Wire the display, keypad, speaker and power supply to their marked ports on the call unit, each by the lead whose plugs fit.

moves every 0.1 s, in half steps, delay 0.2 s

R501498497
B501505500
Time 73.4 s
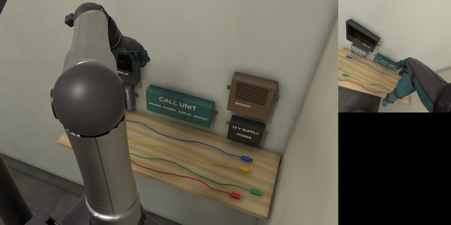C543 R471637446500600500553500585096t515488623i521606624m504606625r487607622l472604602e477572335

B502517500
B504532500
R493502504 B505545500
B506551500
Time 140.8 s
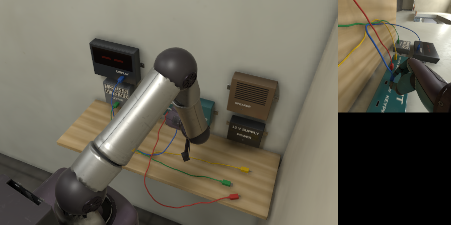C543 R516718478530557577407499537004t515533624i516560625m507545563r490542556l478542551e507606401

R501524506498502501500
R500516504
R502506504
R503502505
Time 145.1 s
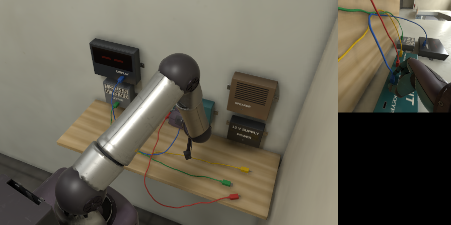C543 R518724485531558576408499539016t515525624i515569625m507543569r490542560l478540554e509612405

Rr500500502l500500502
Rr500500501
Rm500501501l501500502
hold
R500498496
R497494490
R492488481500504500500
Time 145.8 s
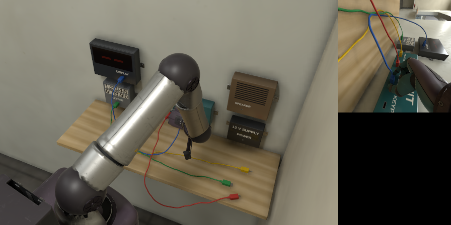C543 R518724484531558576408499539016t515525625i516569626m506543574r490540566l479539560e509612405

R488480468500510500500e497472477
R488474452502522499500
R493472436502536499500
R505480420500550500500
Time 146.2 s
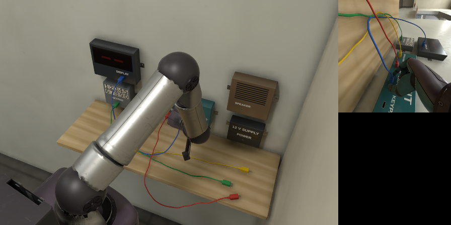C543 R518723482533558575409499541016t515525625i516569626m506544574r490540566l479539560e509610404

R520492410500562500500
R536504402497570499500
R549512400497576499500
R557516398497578499500
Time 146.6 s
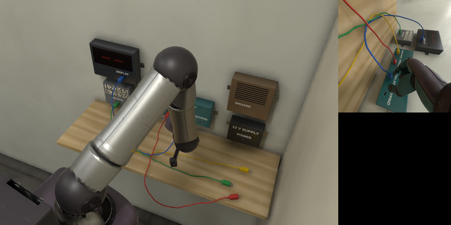C543 R519719470551557564422498563016t515525625i516569626m506544574r490540566l479539560e506603398

R561518398499578498500
R564520398499578498500
R563522401499576498500
R562530411499576498500
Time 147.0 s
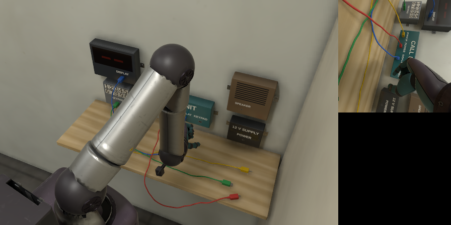C543 R529722452573558536457499590016t515525625i516569626m506544574r490540566l479539560e505602398

R560542425499576498500
R556552443499570498500
R550558462499562498500e518564543
R538556478500550500500
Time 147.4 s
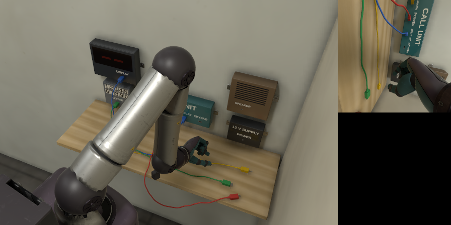C543 R540727435581558500500500600016t515525625i516569626m506544574r490540566l479539560e506607403

R528546490502538499500
R518530495502524499500
hold
R502504499500504500500
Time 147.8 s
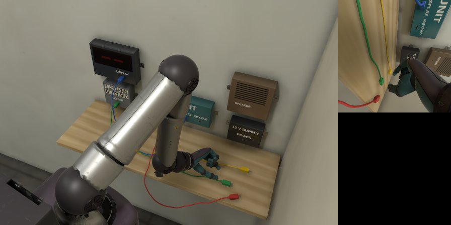C543 R547736429578558475531500595016t515525625i516569626m506544574r490540566l479539560e509616409

R500500500
hold
hold
hold
